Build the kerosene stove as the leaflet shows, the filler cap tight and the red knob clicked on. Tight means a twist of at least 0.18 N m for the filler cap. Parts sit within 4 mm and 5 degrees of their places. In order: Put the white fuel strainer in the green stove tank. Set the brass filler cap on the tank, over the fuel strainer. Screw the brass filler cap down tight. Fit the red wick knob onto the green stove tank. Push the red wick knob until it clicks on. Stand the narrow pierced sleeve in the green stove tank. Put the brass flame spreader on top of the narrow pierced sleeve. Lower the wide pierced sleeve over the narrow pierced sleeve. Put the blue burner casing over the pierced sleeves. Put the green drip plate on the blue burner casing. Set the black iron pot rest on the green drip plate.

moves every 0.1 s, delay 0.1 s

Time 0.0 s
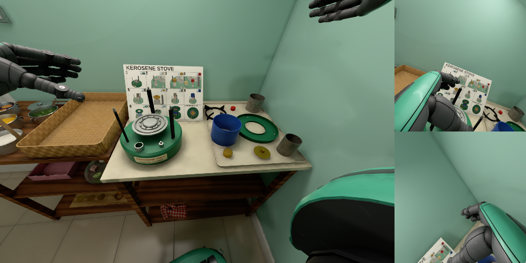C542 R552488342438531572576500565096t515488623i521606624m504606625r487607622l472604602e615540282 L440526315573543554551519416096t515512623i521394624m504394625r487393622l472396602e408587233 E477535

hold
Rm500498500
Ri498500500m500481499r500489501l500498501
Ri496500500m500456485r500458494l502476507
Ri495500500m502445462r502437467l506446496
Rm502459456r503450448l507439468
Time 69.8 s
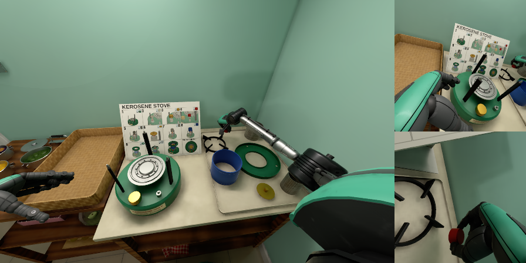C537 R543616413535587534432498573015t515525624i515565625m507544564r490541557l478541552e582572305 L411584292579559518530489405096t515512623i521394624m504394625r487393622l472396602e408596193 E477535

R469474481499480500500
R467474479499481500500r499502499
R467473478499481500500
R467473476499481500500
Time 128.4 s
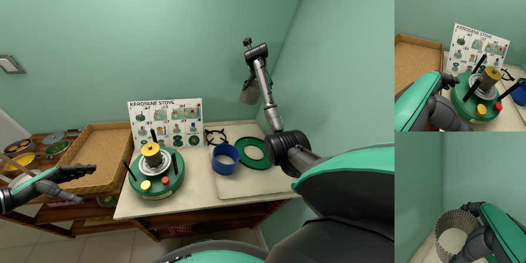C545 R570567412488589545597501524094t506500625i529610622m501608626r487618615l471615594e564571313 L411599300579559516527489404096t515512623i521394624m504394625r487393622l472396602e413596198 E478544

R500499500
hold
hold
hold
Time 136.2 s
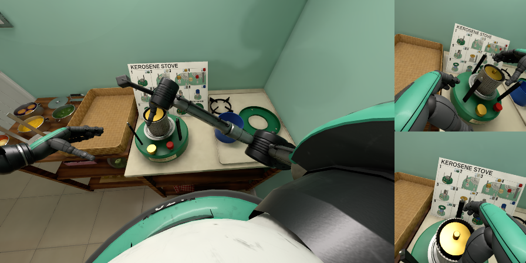C555 R455595344456590502504500600096t516478618i521616619m504616620r487615616l472613596e551588298 L413596306579559514525489404096t515512623i521394624m504394625r487393622l472396602e412593203 E480554

Rt498509505i502491505m502492505r502429462l506433493
Rm502493504r502451452l507438462
Rr502482465l505465457
Rr501497487
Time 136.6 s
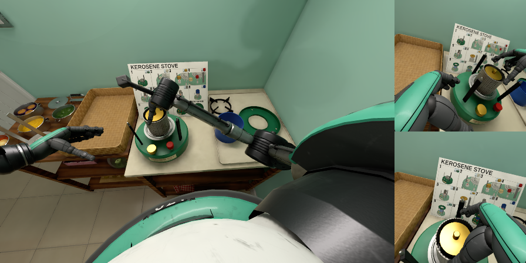C555 R455595344456590502504500600096t515487623i523606624m506608625r489541577l479540578e551588298 L413596306579559514525489404096t515512623i521394624m504394625r487393622l472396602e412593203 E480554

Rr500499496l501500493
Rr500500498l501500498
Rr500500498l501500498
Rr500500498
Rr500500498l500500498
Rr500500498
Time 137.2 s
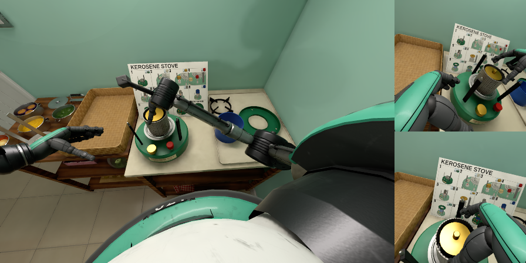C555 R455595344456590502504500600096t515488623i523606624m507606626r490540567l479538561e551588298 L413596306579559514525489404096t515512623i521394624m504394625r487393622l472396602e412593203 E480554

hold
Rl500501499
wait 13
R506494506500499500500t500505501i500496501m500499500
R514490513500498500500t500511501i500490501m500493499e513493507
R527493523499496501500t500516501i500486501m500488500
R536501529498494502500t500513500i500488500m500488500
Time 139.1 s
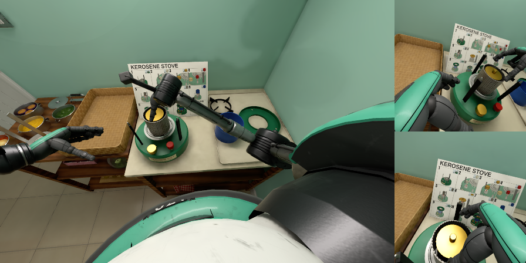C555 R459593348456590501502500600089t515496624i523598625m507602625r490540567l479539560e556586300 L413596306579559514525489404096t515512623i521394624m504394625r487393622l472396602e412593203 E480554

R542508531498492502500t500512500i500489500m500487500
R544511530498491502500t500513500i500488500m500488500
R544512528498490502500t500515500i500488500m500488500
R544513526498490502500t500513500i500488500m500488500
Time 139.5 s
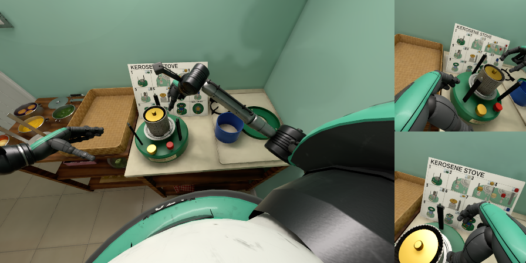C555 R476596360454588493491503600056t515513624i523582625m507586625r490540567l479539560e572583298 L413596306579559514525489404096t515512623i521394624m504394625r487393622l472396602e412593203 E480554

R545514524498490502500t500510500i500488500m500488500e537485495
R546514523498490502500t500501500i500495500m500488500
R547514522497489502500t500502500i500495500m500495500
R547514520497489502500t500499500i500499500m499500500
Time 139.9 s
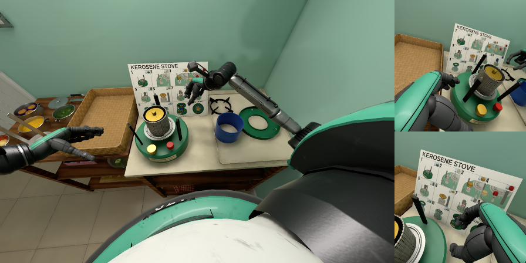C555 R494601370453587484476505597033t515522624i523571626m507571625r490540567l479539560e586577297 L413596306579559514525489404096t515512623i521394624m504394625r487393622l472396602e412593203 E480554

R548514518497488502500t501506499i500495499m500499499r500501499l500500499
R548515515496488502500t500501500i500499500m500498500
R548515514496487502500t500505499i500497499m500497499
R548515512496487502500t501512497i499494498m500494498r500500497l500500498
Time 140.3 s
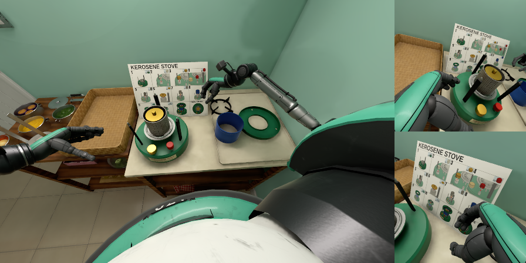C555 R514608376454584471460509591028t515525624i523567625m506569625r490540566l479539559e591573296 L413596306579559514525489404096t515512623i521394624m504394625r487393622l472396602e412593203 E480554

R548516509496486501500t500502500i500499500m500499500r500499500l501500500
R546518506496486501500t501507499i500498500m500497500r500500499l501500499
R536519502497489501500t499493502i501505502m500502502r500500502l500500501
R525519499499493500500m500502501l500500501
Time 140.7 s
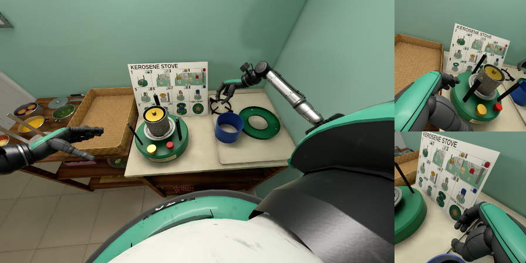C555 R532613379458582460445513583019t515531623i523565625m506566624r490540565l479539559e590571299 L413596306579559514525489404096t515512623i521394624m504394625r487393622l472396602e412593203 E480554

R513513498
Ri500501500
hold
hold
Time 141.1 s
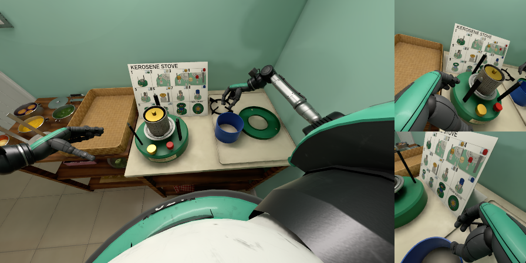C555 R539619379461581457440513579027t515526624i524568626m506568625r490540566l479539560e589572300 L413596306579559514525489404096t515512623i521394624m504394625r487393622l472396602e412593203 E480554

R496510494
R492520489499501500500
R490523486
R491519488
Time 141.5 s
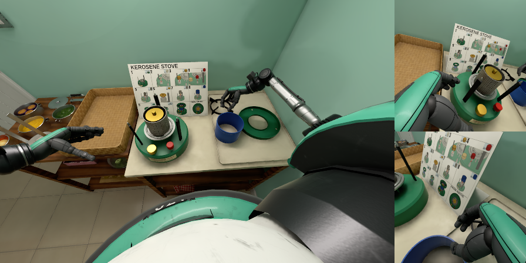C555 R537624376461581456441514579027t515526624i524568626m506568625r490540566l479539560e589574297 L413596306579559514525489404096t515512623i521394624m504394625r487393622l472396602e412593203 E480554

R493515491
R495510494
R498505497
hold
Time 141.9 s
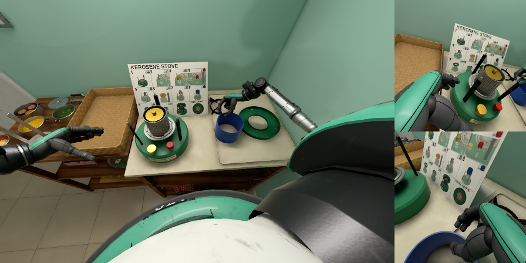C555 R534629373460581456441514579027t515526624i524568626m506568625r490540566l479539560e589576295 L413596306579559514525489404096t515512623i521394624m504394625r487393622l472396602e412593203 E480554

hold
hold
Rt500506500i500494500m500495500
hold
Ri500494500m500495500
